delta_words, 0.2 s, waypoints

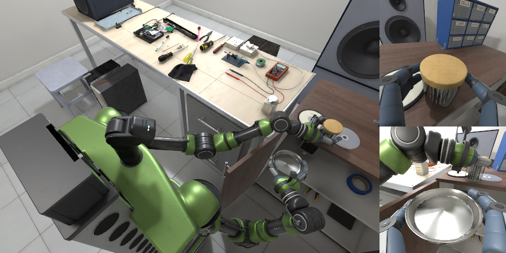R 369 776 381, 36 17 92, 93 -9 -35, 103, tips 0 -61 146, 12 56 148, -12 61 147. L 569 736 508, 92 27 28, 29 -1 -96, 78, tips 0 48 145, 12 -47 147, -12 -48 147. Camera 1583, -3 80 59, 100 4 0

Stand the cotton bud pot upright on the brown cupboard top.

R right 37 down 55 near 5 tipnear 1 cw 9 close 15t500504501i500500500m500493501 L up 1 open 19t500510500i500491500m500492500
